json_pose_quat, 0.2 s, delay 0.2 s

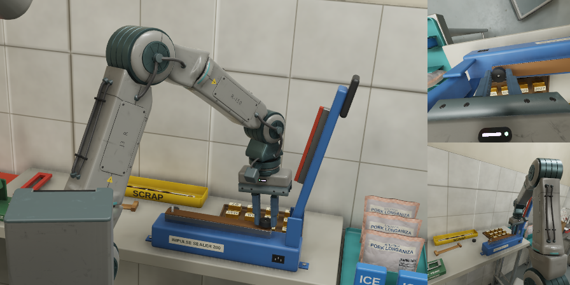R 313 -391 943, -4 -9 -100, 42 90 -9, 27. Base. Camera -885 -93 1602, 92 -13 -36, -12 -99 5
{"arm": {"position": [0.313, -0.391, 0.943], "rotation": [0.009, -0.217, -0.975, 0.046], "gripper": 0.027}, "base": [0.000, 0.000, 0.000]}

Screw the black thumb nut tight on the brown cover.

{"arm": {"position": [0.312, -0.390, 0.943], "rotation": [0.009, -0.210, -0.976, 0.053], "gripper": 0.042}}
